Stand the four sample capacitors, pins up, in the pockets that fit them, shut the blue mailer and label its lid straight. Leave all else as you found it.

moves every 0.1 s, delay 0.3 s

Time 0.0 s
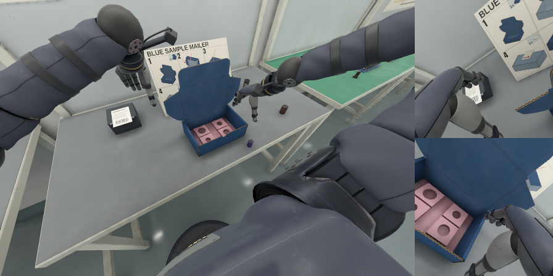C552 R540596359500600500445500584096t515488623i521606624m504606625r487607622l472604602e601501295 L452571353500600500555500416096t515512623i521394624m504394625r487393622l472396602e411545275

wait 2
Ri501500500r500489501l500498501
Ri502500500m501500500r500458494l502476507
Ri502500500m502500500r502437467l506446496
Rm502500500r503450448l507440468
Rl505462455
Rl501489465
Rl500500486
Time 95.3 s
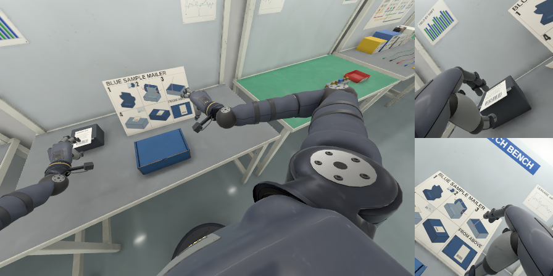C552 R484602374459574552454433558096t515488623i524606624m507606625r490540566l479539560e594565332 L353636345471571565530571436041t515481624i524425626m506425625r490460566l479461560e376574232

L495500509t500496500i500506500m500505500
L497500505t500496500i500506500m500505500
L499499502t500496500i500506500m500505500
L501498500t500496500i500506500m500505500
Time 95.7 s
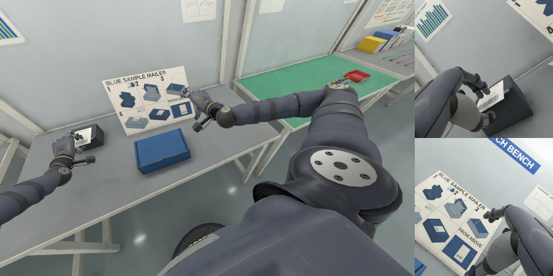C552 R484602374459574552454433558096t515488623i524606624m507606625r490540566l479539560e594565332 L349637353471571564529571436030t515477624i524432626m506431625r490460566l479461560e381577240

L500497499t500496500i500506500m500505500
L500497499t500495500i500506500m500505500
Lt500495500i500506500m500505500
L500498499t499495500i500506500m500505500
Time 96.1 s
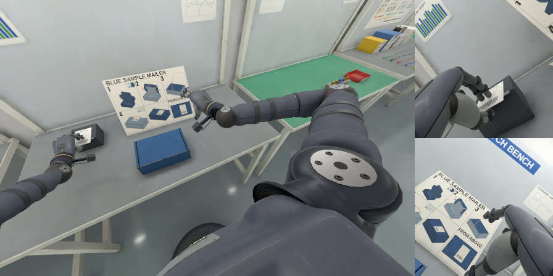C552 R484602374459574552454433558096t515488623i524606624m507606625r490540566l479539560e594565332 L349637354471571564530571436018t515472624i524440626m506438625r490460566l479461560e381578241

L500498499t499495500m500505500
L500498499t500495500m500505500
L501498500t500495500m500504500
L500498500t500499500i499504499m500501500
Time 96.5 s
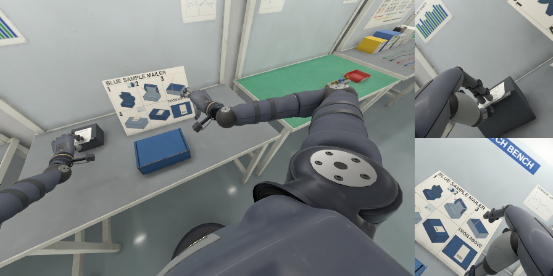C552 R484602374459574552454433558096t515488623i524606624m507606625r490540566l479539560e594565332 L349637353471571564530571436006t515466624i524447626m506444625r490460566l479461560e381577241

Lt501493497i498506498m499503498r500500499l500499499
L500499500t502487495i497509497m499505497r500500497l501500497
Lt502482493i497510496m499507496l501500497
Lt502484494r500500497l501499497
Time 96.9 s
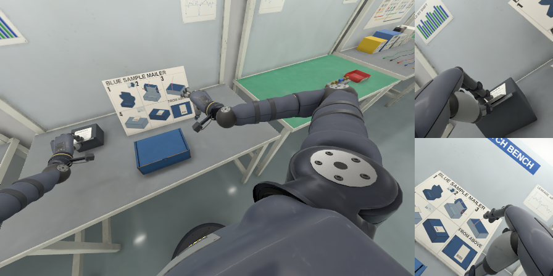C552 R484602374459574552454433558096t515488623i524606624m507606625r490540566l479539560e594565332 L349636353470571564530571436000t515463625i524448626m507448626r490460566l479461560e381576241

Lt502484494i497511496m500507496r500500497l501499497
Lr500500497
Lr500500497l500500498
Lr500500497l500500498
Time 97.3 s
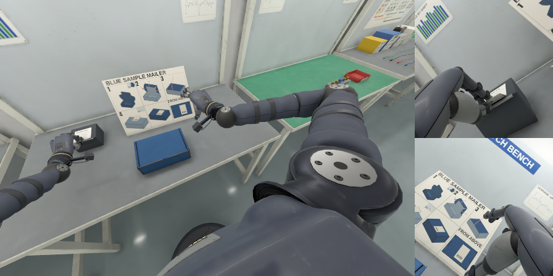C552 R484602374459574552454433558096t515488623i524606624m507606625r490540566l479539560e594565332 L349635354471571564530571436000t515461624i524450626m506449625r490460563l479461557e381576240

Ll500500498
Lr500499498l500499498
hold
hold
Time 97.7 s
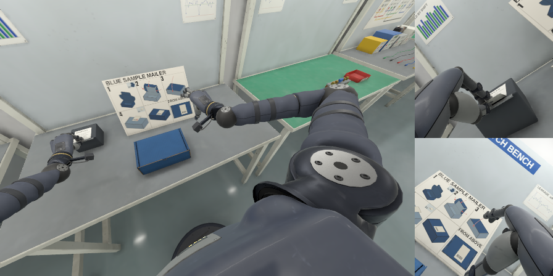C552 R484602374459574552454433558096t515488623i524606624m507606625r490540566l479539560e594565332 L349635354471570565530571436000t515461624i524450626m507449624r490460559l479460554e381576241

Lr499499499l500499499
hold
hold
Lr500499499
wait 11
L500495501
L499488503
L498481505
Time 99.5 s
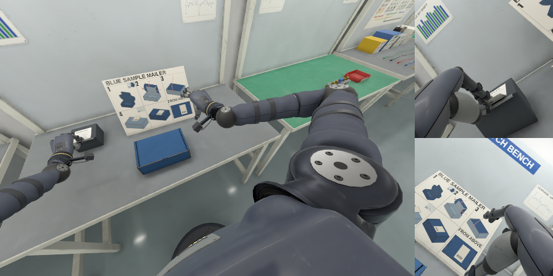C552 R484602374459574552454433558096t515488623i524606624m507606625r490540566l479539560e594565332 L349635354471570565530571436000t515461624i524450626m507449624r490458556l478458551e381576240

L497477507e497486502
L496472507e497480501
L499467506e495477500
L509466503e494473496
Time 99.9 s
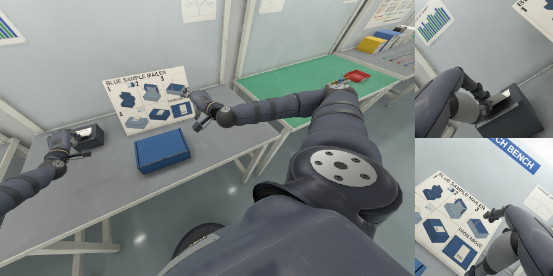C552 R484602374459574552454433558096t515488623i524606624m507606625r490540566l479539560e594565332 L348630355471571564530571436000t515461624i523451625m507450624r490458556l478458551e380574241

L524470500
L539479498
L550491497e499484501
L556498497501501501500e502490506
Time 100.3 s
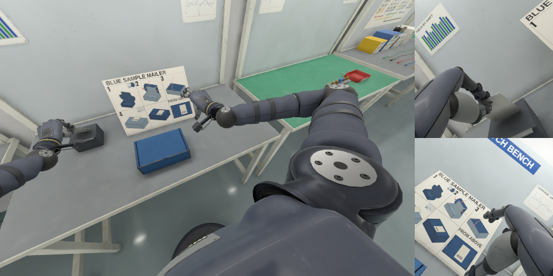C552 R484602374459574552454433558096t515488623i524606624m507606625r490540566l479539560e594565332 L350617357471571565530571436000t515461624i523451625m507449624r490458556l478458551e378565240

L557500498
L557501497501501500500
L556501496501501500500e506502512
L556501496502501501500e508502515
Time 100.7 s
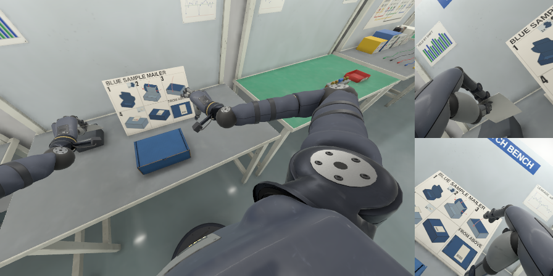C552 R484602374459574552454433558096t515488623i524606624m507606625r490540566l479539560e594565332 L371613356470570565528572436000t515461624i523451625m507449624r490458556l478458551e377558240

L556501496502501502500e510506517
L557500496502502501500e512507519
L556499495502502501500e514506521
L556499494502501501500e516509522
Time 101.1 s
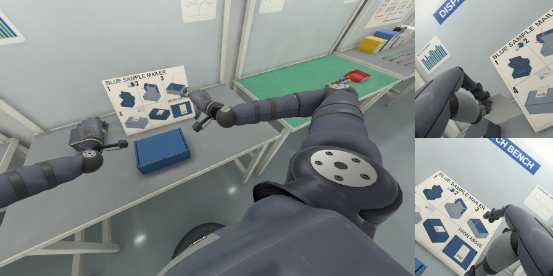C552 R484601374459574552454433558096t515488623i524606624m507606625r490540566l479539560e594565332 L395613354470568567527573438000t515461624i523451625m507449624r490458556l478458551e380558245

L556498495502501501500e519510524
L556498495e522509526
L556498496e525509527
L554499496e525519522
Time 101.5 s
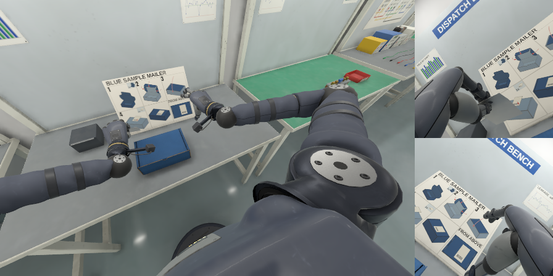C552 R484602374459574552454433558096t515488623i524606624m507606625r490540566l479539560e594565332 L419613351471565570525576439000t515461624i523451625m507449624r490458556l478458551e386562253

L550501496e524526517
L538505496501500501500
L526506498
L514505499
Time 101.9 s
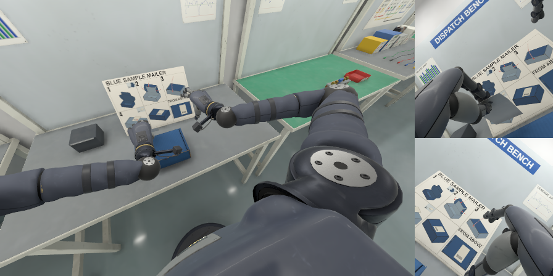C552 R484602374459574552454433558096t515488623i524606624m507606625r490540566l479539560e594565332 L442612349471565570524576440000t515461624i523451625m507449624r490458556l478458551e395567264

hold
L500500500500501499500
hold
hold
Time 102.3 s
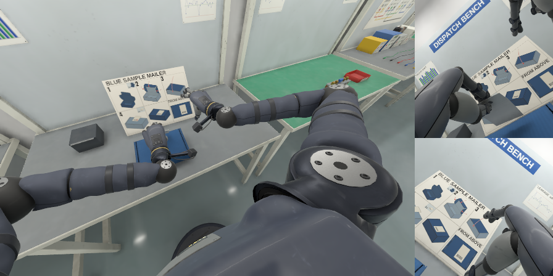C552 R484602374459574552454433558096t515488623i524606624m507606625r490540566l479539560e594565332 L452614348470564571523577440000t515461624i523451625m507449624r490458556l478458551e403574268

hold
hold
hold
hold
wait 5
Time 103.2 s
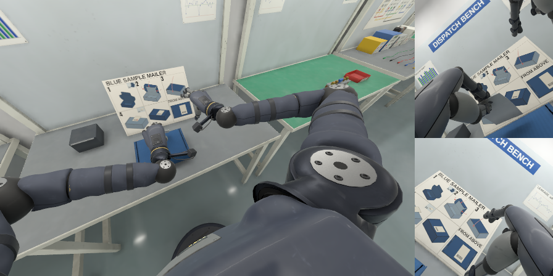C552 R484602374459574552454433558096t515488623i524606624m507606625r490540566l479539560e594565332 L452614348471564571524577440000t515461624i523451625m507449624r490458556l478458551e403574268

Lt502486495i498508497r500499499
hold
hold
hold
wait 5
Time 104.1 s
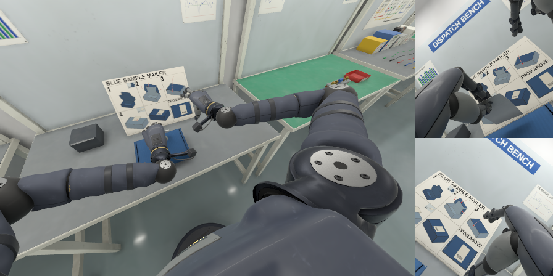C552 R484602374459574552454433558096t515488623i524606624m507606625r490540566l479539560e594565332 L452614348471564571524576440000t515461624i524451625m507449624r490457556l478458551e403574268

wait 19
L501511498507497499500e508521499
L503521495512494498500e513540495
L505525492508496497500e511542490
L505520490501498498500e504530488
L504518489494500497500
L503518491491500496500
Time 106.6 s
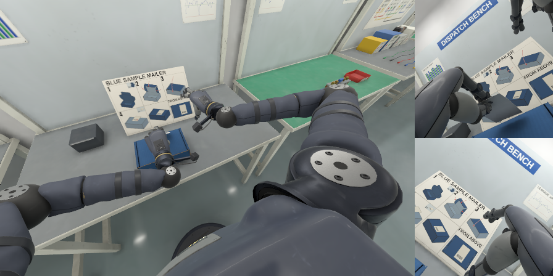C552 R484602374459574552454433558096t515488623i524606624m507606625r490540566l479539560e594565332 L453619347469558575528581449000t515461624i524451625m507449624r490457556l478458551e405582267

L502517494490500495500
L502516496489500495500
L501513498490500496500
L501510499493500497500
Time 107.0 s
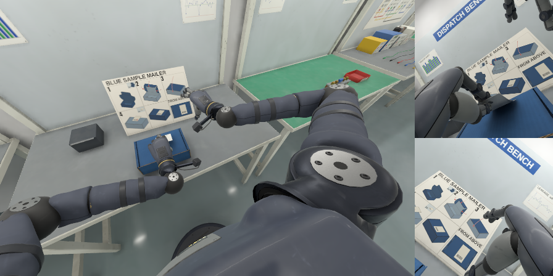C552 R484602374459574552454433558096t515488623i524606624m507606625r490540566l479539560e594565332 L454627343471565570532575443000t515461624i524451625m507449624r490457556l478458551e406590263

L500506499495500498500
L500504500
hold
hold
